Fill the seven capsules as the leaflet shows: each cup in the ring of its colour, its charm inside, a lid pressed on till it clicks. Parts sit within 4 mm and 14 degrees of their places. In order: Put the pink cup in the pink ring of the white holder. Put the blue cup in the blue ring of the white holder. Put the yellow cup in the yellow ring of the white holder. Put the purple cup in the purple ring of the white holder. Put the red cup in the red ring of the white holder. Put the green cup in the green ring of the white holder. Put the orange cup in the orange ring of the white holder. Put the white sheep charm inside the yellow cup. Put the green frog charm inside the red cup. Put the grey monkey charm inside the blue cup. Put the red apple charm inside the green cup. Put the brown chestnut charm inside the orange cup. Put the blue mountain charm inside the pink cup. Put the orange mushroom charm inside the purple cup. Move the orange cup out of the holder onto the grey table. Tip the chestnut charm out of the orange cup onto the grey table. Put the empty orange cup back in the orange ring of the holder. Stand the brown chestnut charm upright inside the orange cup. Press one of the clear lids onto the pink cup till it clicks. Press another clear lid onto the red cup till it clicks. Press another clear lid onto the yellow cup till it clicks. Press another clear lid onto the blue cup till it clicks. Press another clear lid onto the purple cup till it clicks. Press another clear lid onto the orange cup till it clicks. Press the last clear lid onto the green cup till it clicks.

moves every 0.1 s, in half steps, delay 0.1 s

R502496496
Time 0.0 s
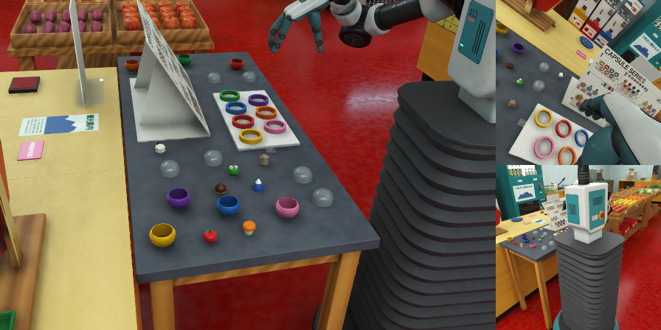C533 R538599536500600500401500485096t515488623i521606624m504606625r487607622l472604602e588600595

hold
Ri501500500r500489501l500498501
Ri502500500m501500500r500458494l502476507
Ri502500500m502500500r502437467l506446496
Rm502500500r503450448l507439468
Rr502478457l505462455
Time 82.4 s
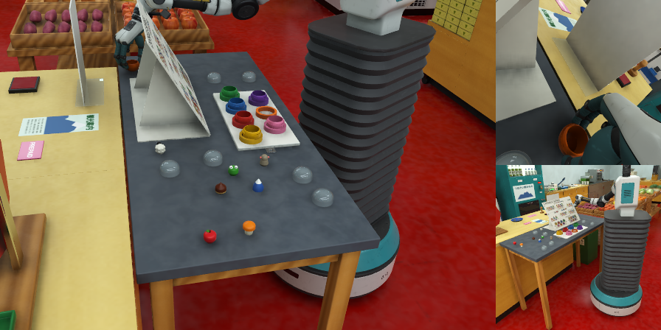C533 R411654637500600500434500425046t515514625i523574626m507575626r490540566l479539560e504606674

R512442504500506500500t501512498i500498499m500495498r500500498l500500498
R524438508500518500500t501517498i500496499m499493498r500500497
R538448513500530500500t501516498i499493499m499493498r500500497l501500497
R546458513500538500500i499492499m500492498r500500497
R552466513500538498500m500491498r500500497l501501498
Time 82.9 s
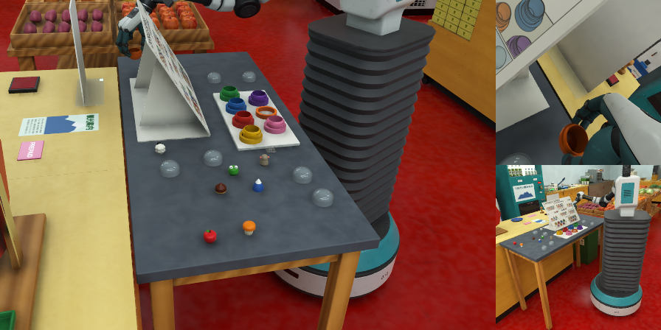C533 R416642639499600500423500436042t515517624i524574625m506574625r490540563l479539557e508608686

R554472511500538498500r500500497l500500498
R558474509500540500500r500500497l500500498
R566478505500540500500
R576480503500538500500r500501497l500501498
R584484503500538498500
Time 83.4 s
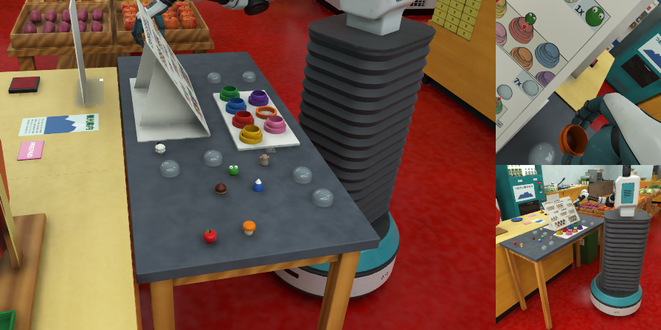C533 R430636641499600500406499466041t515517624i523573625m506573625r490540559l479540554e516609699

R588490499500540498500
R588496495500540498500m500493498r500501499l500501498
R582498491500538498500
R576498485500538498500
R572500475r499501499
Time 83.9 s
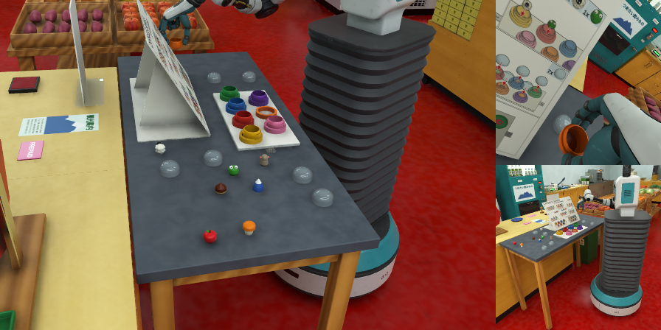C533 R452634641499600500400499500041t515517624i523573625m506573625r490542557l478541551e525619697

R571500459500496498500
R565498447502472498500
R557500437502462498500
R547502435500460500500
R543504439500460500500
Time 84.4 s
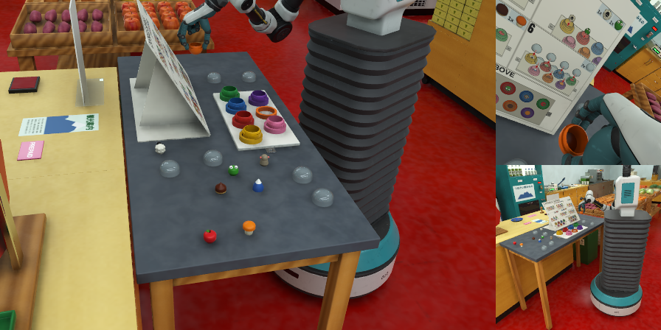C533 R468634630500600500401500488041t515517624i523573625m506573625r489542556l478542551e538632679

R537502451500460500500
R529502464500460500500
R520502476500460500500
R518502480500460500500
R520502478500462498500
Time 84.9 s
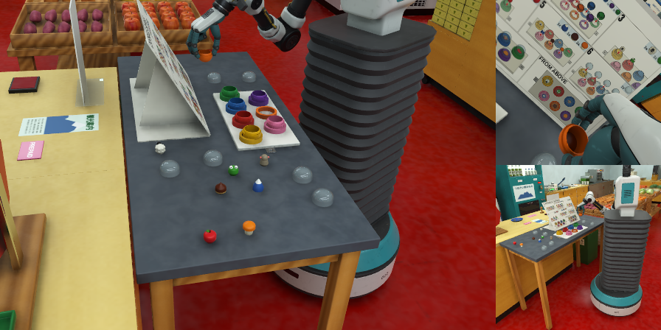C533 R475636620499600501411500454041t515517624i523573625m506573625r489542556l478542551e541634679

R522502476500462498500
R522502476498462500500
R520502478498464500500
R518502482500470500500
R514500486500478500500
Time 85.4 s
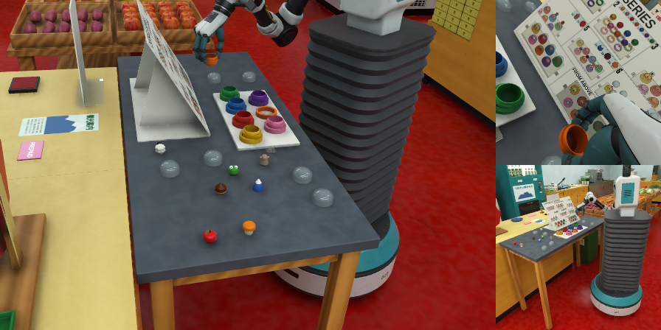C533 R480637615500600500431500427041t515517624i523573625m506573625r489542556l478542551e539632683

R510498490498486500500
R504498494
Rt499514497r500501500
hold
hold
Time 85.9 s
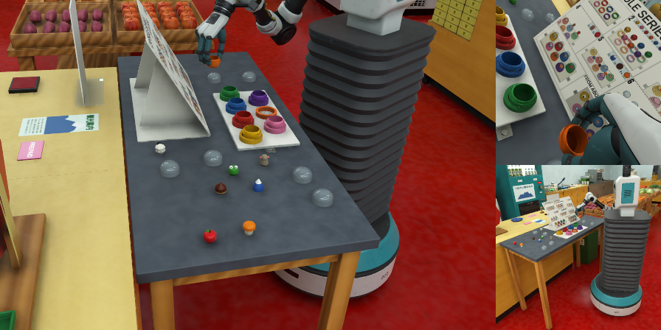C533 R481638613500600500438500422041t515517624i523573625m506573625r490543556l478542551e538631684

hold
Rt502515498 B500501501
B499508510
B496520525
B493534542
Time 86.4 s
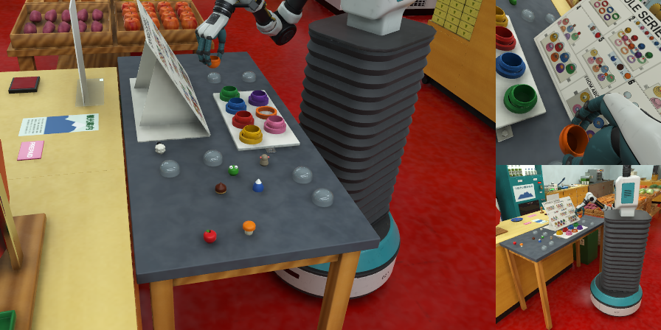C533 R482638610500600500439500421041t515517624i523572625m506573625r490543556l478542551e540632680

B490545554
B489551561
B489552563
B490547558
B492537546
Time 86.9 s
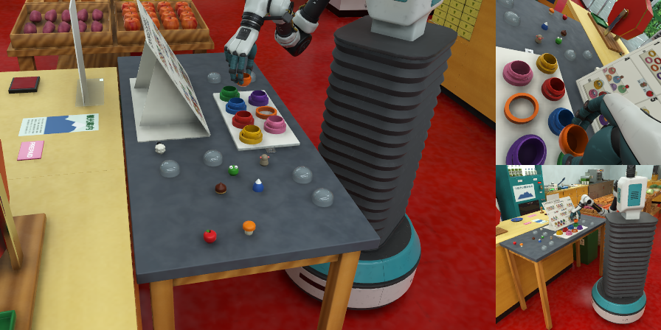C533 R513637571500600500457500410041t515517624i523572625m506573625r490543556l478542551e553632651

R496500506500500500500 B495523530
hold
hold
hold
hold
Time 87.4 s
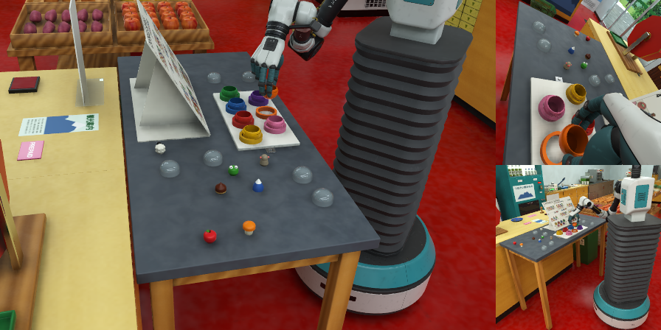C533 R523638561500600500463500407041t515517624i523572625m506573625r490543556l478542551e557631646

hold
hold
hold
hold
hold
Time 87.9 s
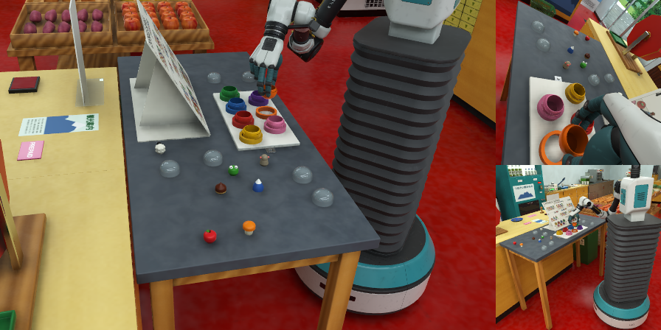C533 R524637560500600500463500407041t515517624i523572625m506573625r490543556l478542551e557632645

hold
R502500498
R504518498
R504540498
R504552500
